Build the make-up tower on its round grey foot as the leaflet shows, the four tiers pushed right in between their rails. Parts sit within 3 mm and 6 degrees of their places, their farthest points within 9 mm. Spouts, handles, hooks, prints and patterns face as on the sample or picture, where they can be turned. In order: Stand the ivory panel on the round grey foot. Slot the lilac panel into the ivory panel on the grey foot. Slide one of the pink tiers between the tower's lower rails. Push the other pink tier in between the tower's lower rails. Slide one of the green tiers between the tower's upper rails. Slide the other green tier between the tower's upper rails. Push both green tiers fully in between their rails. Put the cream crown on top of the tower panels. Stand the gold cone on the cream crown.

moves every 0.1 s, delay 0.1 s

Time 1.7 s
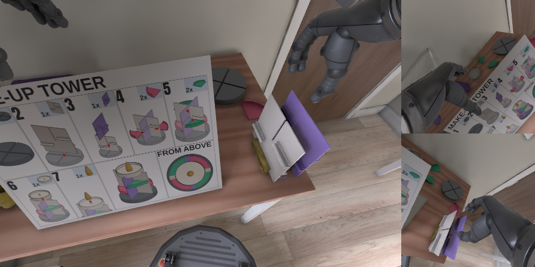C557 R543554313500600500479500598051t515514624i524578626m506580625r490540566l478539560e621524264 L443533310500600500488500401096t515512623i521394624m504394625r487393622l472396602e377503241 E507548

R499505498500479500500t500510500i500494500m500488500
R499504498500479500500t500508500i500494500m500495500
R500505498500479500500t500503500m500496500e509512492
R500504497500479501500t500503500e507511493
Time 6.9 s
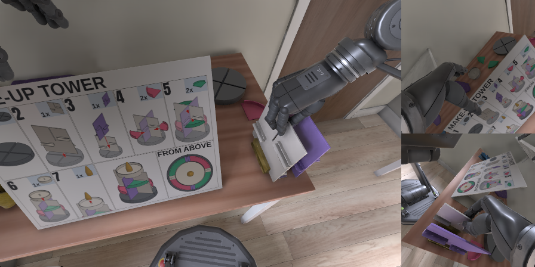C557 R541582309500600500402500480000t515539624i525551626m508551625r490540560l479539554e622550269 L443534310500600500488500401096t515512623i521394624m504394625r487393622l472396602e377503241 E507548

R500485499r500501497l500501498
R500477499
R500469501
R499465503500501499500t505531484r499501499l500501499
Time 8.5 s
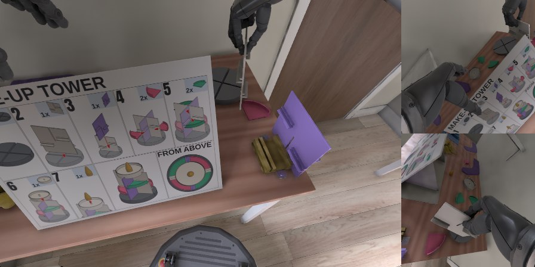C557 R522566361504600498403505523000t515539624i525551626m508552625r490543556l478542551e585536297 L443534310500600500488500401096t515512623i521394624m504394625r487393622l472396602e377503241 E507548

R482512548500512499500
R485513541501510499500
R490514528501507499500
R496512514t506531484i493482491
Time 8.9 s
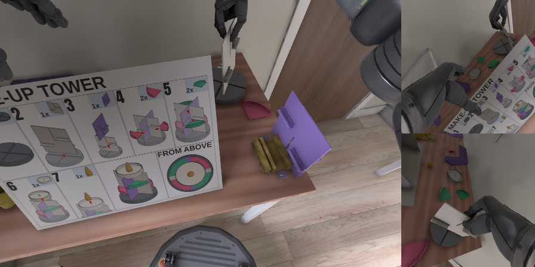C557 R516571376505600497406506535000t515539624i525551626m508552625r490543556l478542551e568536302 L443533309500600500488500401096t515512623i521394624m504394625r487393622l472396602e377503241 E507548

R500508505
hold
hold
hold
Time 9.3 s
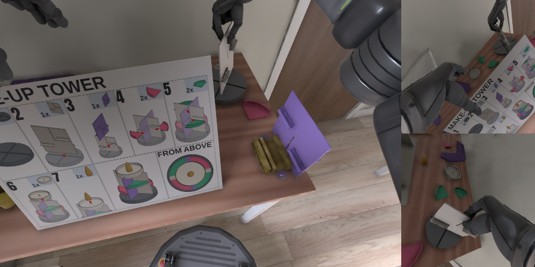C557 R515574379505600497407506536000t516539624i526551626m508552625r490543556l478542551e562538303 L443533309500600500488500401096t515512623i521394624m504394625r487393622l472396602e377503241 E507548

Rl501498502
R501499499
Rl502498502
Rl502498502
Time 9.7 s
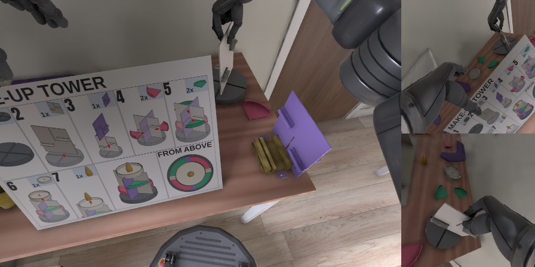C557 R515574379506600498407506536000t516539624i526551626m508552625r490543556l479540552e562538303 L443533309500600500488500401096t515512623i521394624m504394625r487393622l472396602e377503241 E507548

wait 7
R501498498
hold
hold
hold
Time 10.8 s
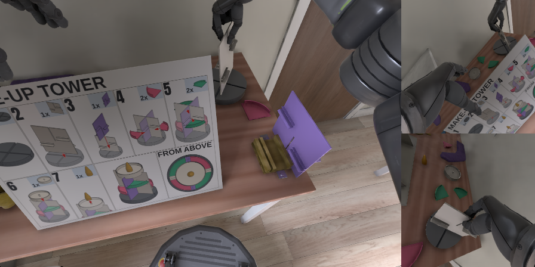C557 R515574379505600498407506536000t516539624i526551626m508552625r490543556l480538553e562538303 L443533309500600500488500401096t515512623i521394624m504394625r487393622l472396602e377503241 E507548

R501499498500501501500
R502500497501501502500
R502501497502501503500
R503502497503502505500
R502502497503502506500
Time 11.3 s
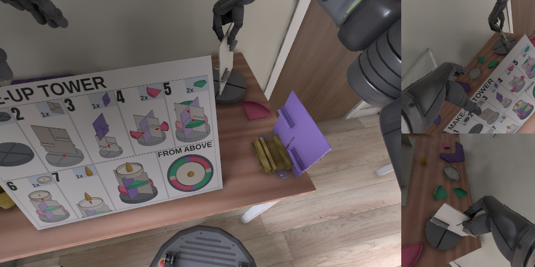C557 R516574378503600499407504537000t516539624i526551626m508552625r490543556l480538553e566539303 L443533309500600500488500401096t515512623i521394624m504394625r487393622l472396602e377503241 E507548

R502502497503502506500
R501501497502502504500
R501500497502501503500
hold
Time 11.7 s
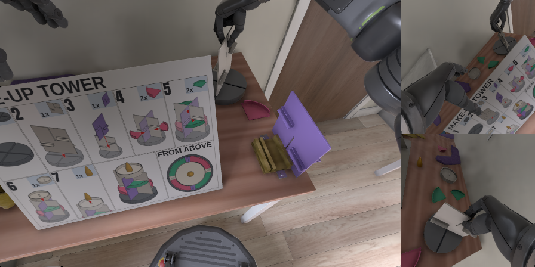C557 R516576378496600503409495540000t516539624i526551626m508552625r490543556l480538553e575542301 L443533309500600500488500401096t515512623i521394624m504394625r487393622l472396602e377503241 E507548

hold
hold
R500501500
R499503500
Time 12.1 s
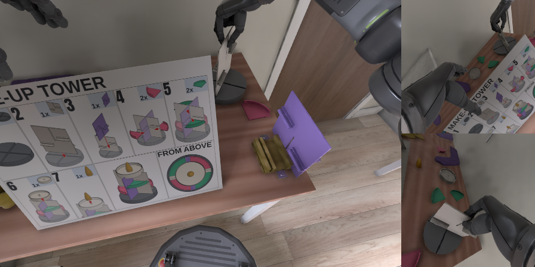C557 R516576378495600503409494540000t516539624i526551626m508552625r490543556l480538553e575543301 L443533309500600500488500401096t515512623i521394624m504394625r487393622l472396602e377503241 E507548

R499504500
R500503499
R501503499
R502502498
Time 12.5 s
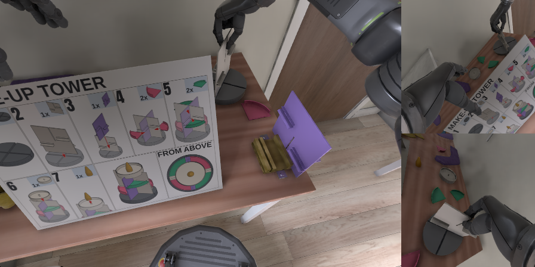C557 R515577378495600503409494540000t516539624i526550625m508552625r490543556l480538553e575544301 L443533309500600500488500401096t515512623i521394624m504394625r487393622l472396602e377503241 E507548

hold
R501500499
hold
hold
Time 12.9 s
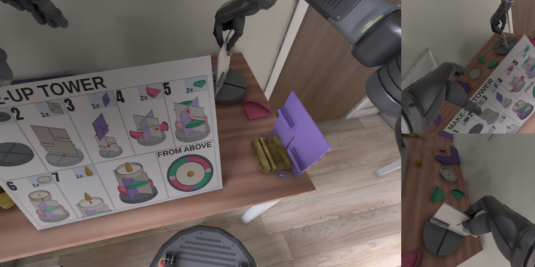C557 R515578378495600503409494540000t516539624i526550625m508552625r490543556l480538553e575544301 L443533309500600500488500401096t515512623i521394624m504394625r487393622l472396602e377503241 E507548

hold
R501500499
R501502499500501500500
R501504499
R501505499
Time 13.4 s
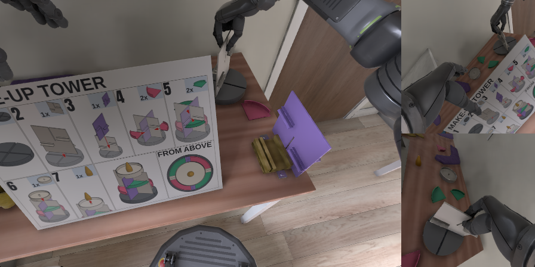C557 R515579378495600503409494541000t516539624i526550625m508552625r490543556l480538553e575545301 L443533309500600500488500401096t515512623i521394624m504394625r487393622l472396602e377503241 E507548

R501506499500501500500
R501506499
R502506498
R502508499499500500500e500500500
